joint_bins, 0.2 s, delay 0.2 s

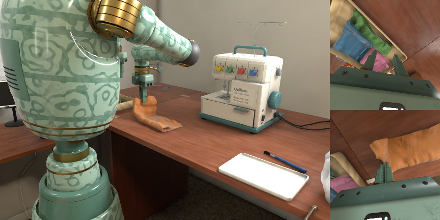R joints 75 2 -93 91 100 -106 130, 384 65 82, 2 0 -100, -10 -100 0, 2. L joints 98 68 -104 113 112 -92 -74, 426 341 150, -1 0 -100, 54 -84 -1, 46. Torso joints 317. Base. Camera -355 -870 416, 65 69 -31, 73 -68 0

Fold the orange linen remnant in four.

132 138 128 141 133 127 131 9 128 128 128 128 128 128 128 106 128 128 128 128
